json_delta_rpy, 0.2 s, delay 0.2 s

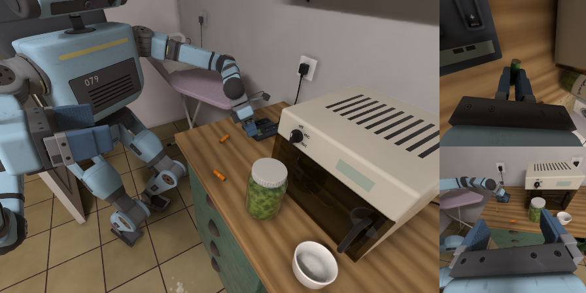R 592 -350 341, 36 91 -19, 93 -35 9, 94. L 694 129 63, 49 -5 -87, 53 -78 34, 13. Camera 896 -491 525, -37 67 -64, 88 48 -1

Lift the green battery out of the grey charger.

{"left": {"position": {"x": 1.2, "y": -27.3, "z": -5.9}, "rotation": {"roll": 1.7, "pitch": 6.6, "yaw": -3.6}, "grip": 0.00}}
